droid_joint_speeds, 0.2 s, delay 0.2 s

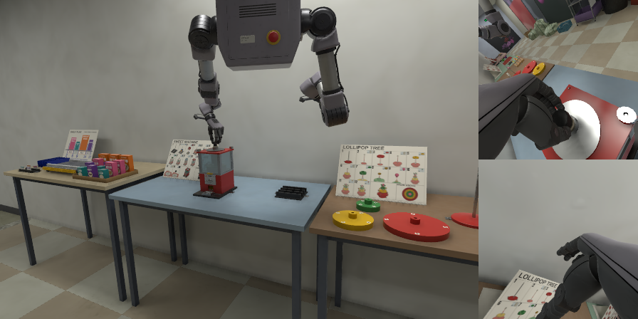R joints 5 12 122 146 92 -150, 480 -353 434, 5 -39 -92, 70 -64 30, 96, tips 15 -12 123, 26 105 124, 5 106 125, -16 106 122, -40 102 103. L joints 49 8 32 28 -111 -140, 522 305 304, 0 0 -100, 71 70 0, 27, tips 16 -25 124, 22 -67 126, 5 -67 125, -12 -42 56, -28 -39 51. Torso joints 775. Base. Camera -1117 -57 524, 97 13 -20, 13 -99 -4

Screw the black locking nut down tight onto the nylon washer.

[0.00, 0.00, 0.00, 0.00, 0.00, 0.00, 0.00, 0.000, 0.000, 0.000, 0.000, 0.000, 0.000, 0.000, 0.000, 0.000, 0.000, 0.000, 0.000, 0.000, 0.000, 0.000, -0.37, 0.17, 0.74, 0.56, -0.02, 0.90, 0.70, 0.000, 0.011, 0.000, 0.000, -0.011, 0.000, 0.000, -0.011, 0.000, 0.000, 0.000, 0.000, 0.000, 0.000, 0.000, 0.000, 0.000, 0.000, 0.00]
